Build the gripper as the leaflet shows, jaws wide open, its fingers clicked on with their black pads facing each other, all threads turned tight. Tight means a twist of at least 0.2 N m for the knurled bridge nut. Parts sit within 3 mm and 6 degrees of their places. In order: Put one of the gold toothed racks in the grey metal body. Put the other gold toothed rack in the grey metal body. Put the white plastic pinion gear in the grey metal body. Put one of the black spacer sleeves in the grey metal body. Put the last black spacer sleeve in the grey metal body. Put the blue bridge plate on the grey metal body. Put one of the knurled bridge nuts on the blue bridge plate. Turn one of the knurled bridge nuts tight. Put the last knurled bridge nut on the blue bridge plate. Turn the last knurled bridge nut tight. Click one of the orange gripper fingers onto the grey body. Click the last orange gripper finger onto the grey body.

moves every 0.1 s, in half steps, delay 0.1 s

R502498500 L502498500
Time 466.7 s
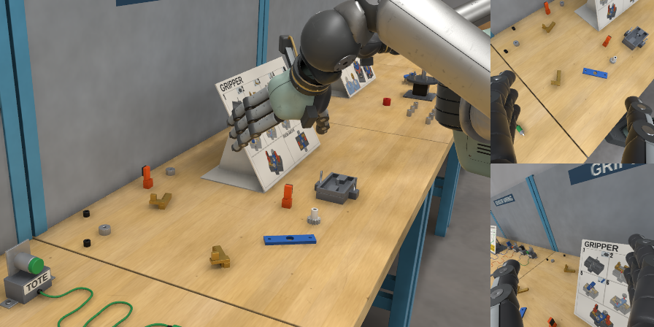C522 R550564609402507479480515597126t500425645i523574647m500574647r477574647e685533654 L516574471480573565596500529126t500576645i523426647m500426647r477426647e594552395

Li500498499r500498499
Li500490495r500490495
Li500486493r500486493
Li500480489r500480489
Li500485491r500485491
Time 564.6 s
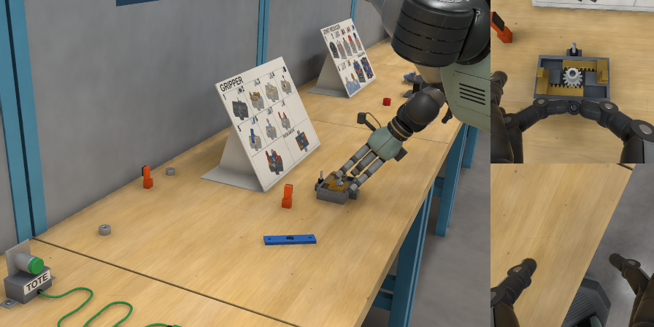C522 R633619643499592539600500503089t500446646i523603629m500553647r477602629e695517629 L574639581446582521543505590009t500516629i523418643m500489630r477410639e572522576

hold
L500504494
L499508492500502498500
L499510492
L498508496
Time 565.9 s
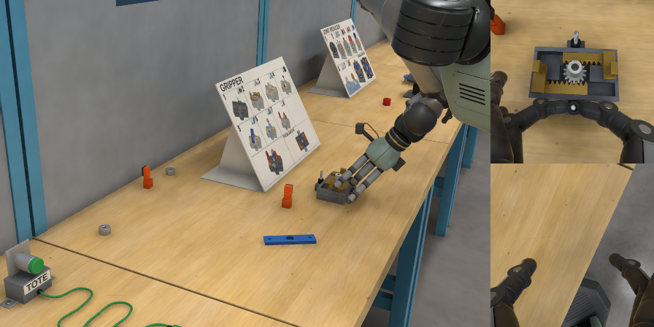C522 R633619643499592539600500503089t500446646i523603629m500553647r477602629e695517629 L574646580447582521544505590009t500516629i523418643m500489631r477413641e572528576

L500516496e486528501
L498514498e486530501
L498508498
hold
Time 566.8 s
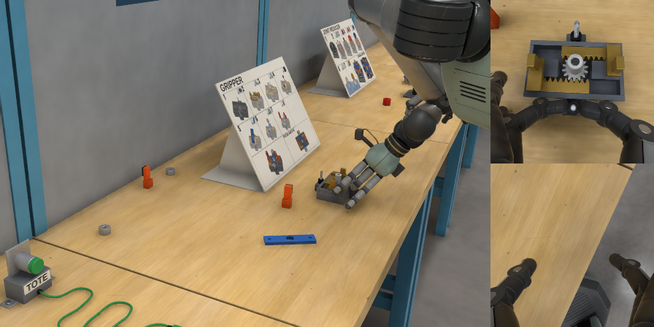C522 R633619643499592539600500503089t500446646i523603629m500553647r477602629e695517630 L574649580447582521544505590010t500516629i523418643m500488631r477412641e570533576

Lt500501500
Lt500501500m500499499
Lt500502500i500499499m500499499r500498499
Lt500506501i500497499m500494500r500497498
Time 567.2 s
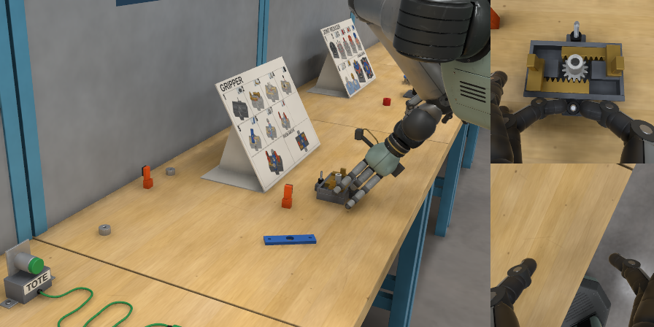C522 R633619643499592539600500503089t500446646i523603629m500553647r477602629e695517630 L574649580447582521544505590013t500517629i523418643m500487631r477414642e570533576

Lt500510502i500489494m500490500r500493495
Lt500510502i500485491m500493500r500493495
Lt500509501i500487491r500492494
L498500498i500490492r500492493
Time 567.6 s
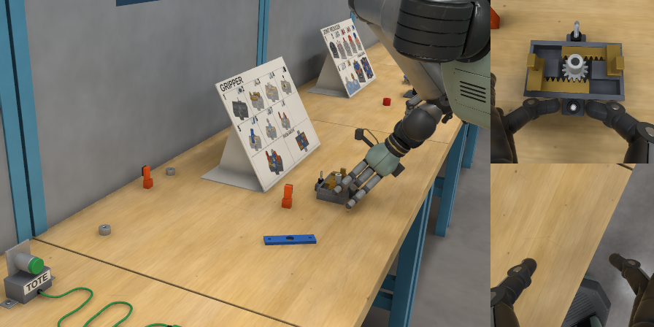C522 R633619643499592539600500503089t500446646i523603629m500553647r477602629e695517630 L574649580447582521544505590029t500525629i523405635m500479631r477406637e570533576

Lt500504500i500493495r500492494
Lt500502500r500494494
Lt500501500i500497498
Lt500498500m500501500r500498498
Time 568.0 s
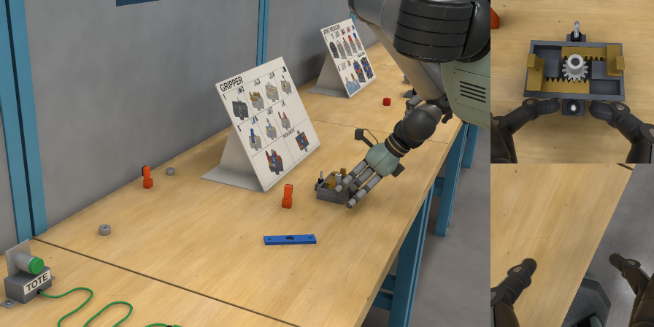C522 R633619643499592539600500503089t500446646i523603629m500553647r477602629e695517630 L574649580447582521544505590031t500528629i523398630m500479630r477399630e570533576

Lt500495499i500501501m500504498r500500501
Lt500494499i500505504m500505498r500502502
Lt500495499i500506505r500506505
L500494496t500496499i500506505m500504499r500506505
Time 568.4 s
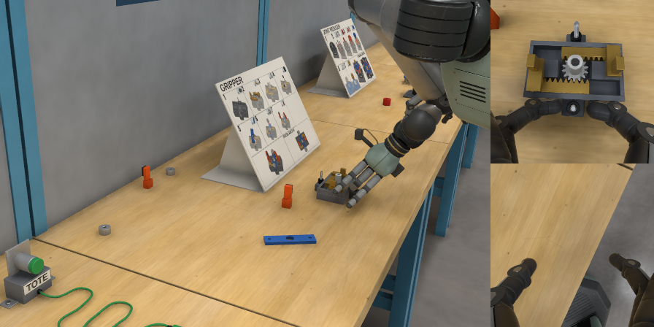C522 R633619643499592539600500503089t500446646i523603629m500553647r477602629e695517630 L574649580447582521544505590023t500523628i523401632m500483629r477401632e570533576

L500484496t500499501i500496497m500496502r500497497
L500470498r500495496
L500454496
L487450477500494496500
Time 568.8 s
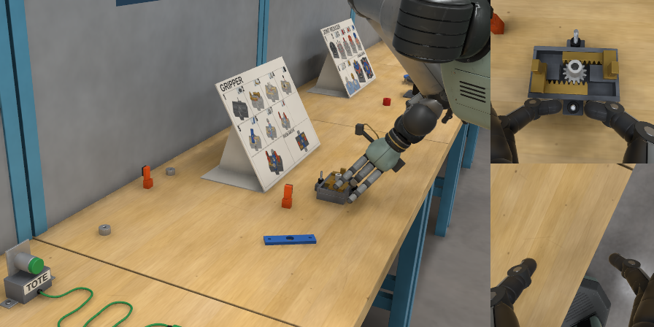C522 R633619643499592539600500503089t500446646i523603629m500553647r477602629e695517630 L574643580447582521544505590025t500522629i523399630m500480630r477398629e569528576

L460456441501484488500e437444486
L437474414501476480500e409452476
L426492397502472476500e384474465
L423504389500470476500e369490452
